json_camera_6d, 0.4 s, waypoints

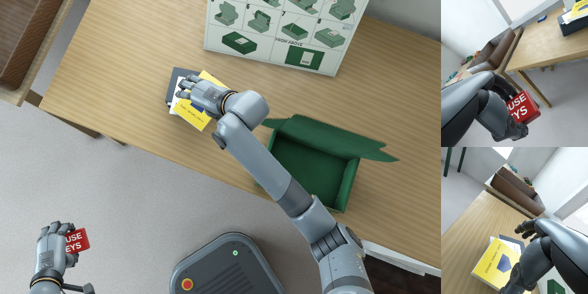R -52 -110 1005, -11 10 99, -80 -60 -3, 96, tips 17 -21 117, 30 113 120, 6 115 120, -19 115 117. L -377 241 949, -2 8 100, 30 95 -7, 50, tips 16 -12 124, 26 -78 125, 6 -79 125, -15 -79 121. Base. Camera 1888, 0 -16 -99
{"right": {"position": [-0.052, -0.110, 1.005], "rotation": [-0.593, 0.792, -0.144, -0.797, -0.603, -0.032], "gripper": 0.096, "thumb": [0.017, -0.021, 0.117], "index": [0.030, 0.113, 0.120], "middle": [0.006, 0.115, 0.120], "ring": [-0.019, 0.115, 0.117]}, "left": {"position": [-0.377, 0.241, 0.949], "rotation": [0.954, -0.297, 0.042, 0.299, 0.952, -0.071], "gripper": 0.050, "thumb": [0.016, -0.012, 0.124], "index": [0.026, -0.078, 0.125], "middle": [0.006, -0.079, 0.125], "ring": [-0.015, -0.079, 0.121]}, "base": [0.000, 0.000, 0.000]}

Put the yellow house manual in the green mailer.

{"right": {"position": [-0.059, -0.137, 1.038], "rotation": [-0.593, 0.793, -0.139, -0.797, -0.603, -0.042], "gripper": 0.096, "thumb": [0.017, -0.021, 0.117], "index": [0.030, 0.113, 0.120], "middle": [0.006, 0.115, 0.120], "ring": [-0.018, 0.115, 0.117]}, "left": {"position": [-0.377, 0.241, 0.948], "rotation": [0.954, -0.297, 0.041, 0.299, 0.952, -0.072], "gripper": 0.035, "thumb": [0.018, -0.033, 0.121], "index": [0.026, -0.068, 0.123], "middle": [0.006, -0.071, 0.123], "ring": [-0.016, -0.077, 0.121]}, "base": [0.000, 0.000, -0.001]}
